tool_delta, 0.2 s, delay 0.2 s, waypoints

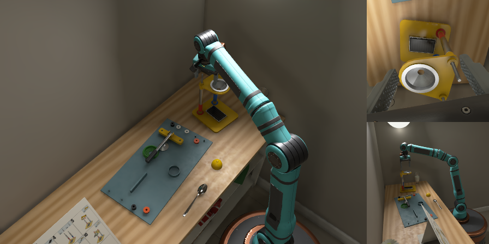R 103 1005 1093, 5 100 8, -87 0 49, 88. Base. Camera 1347, 0 77 64, 100 0 0

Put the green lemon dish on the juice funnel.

R625556542502496427500 B500500500
